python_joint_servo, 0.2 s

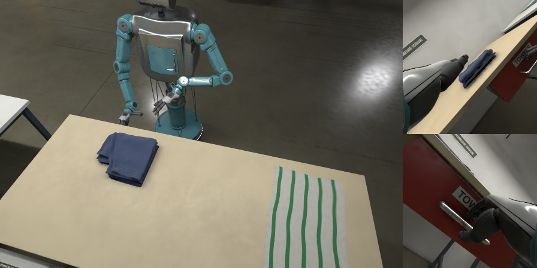R joints 18 20 -59 51 76 55 -30, 502 -217 700, 79 0 -62, 62 0 79, 41, tips 15 19 125, 21 74 125, 4 75 125. L joints 13 38 -54 128 156 54 -122, 413 90 889, 46 -16 -87, -82 29 -49, 30, tips 55 -104 74, 27 -144 97, 4 -153 102. Torso joints 339. Base. Camera 1303 552 1951, -59 -14 -80, -25 97 1
right.servo_j([0.315, 0.351, -1.024, 0.883, 1.327, 0.953, -0.519])
right.gripper.move(0.041)
right.move_thumb(0.015, 0.019, 0.125)
right.move_index(0.021, 0.074, 0.125)
right.move_middle(0.004, 0.075, 0.125)
left.servo_j([0.225, 0.665, -0.938, 2.241, 2.729, 0.938, -2.132])
left.gripper.move(0.030)
left.move_thumb(0.055, -0.104, 0.074)
left.move_index(0.027, -0.144, 0.097)
left.move_middle(0.004, -0.153, 0.102)
torso.move(0.339)
base.move(0.000, 0.000, 0.000)

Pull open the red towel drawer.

right.servo_j([0.315, 0.353, -1.023, 0.884, 1.327, 0.951, -0.518])
right.gripper.move(0.033)
right.move_thumb(0.015, 0.024, 0.125)
right.move_index(0.021, 0.070, 0.125)
right.move_middle(0.004, 0.071, 0.125)
left.gripper.move(0.029)
left.move_thumb(0.056, -0.104, 0.074)
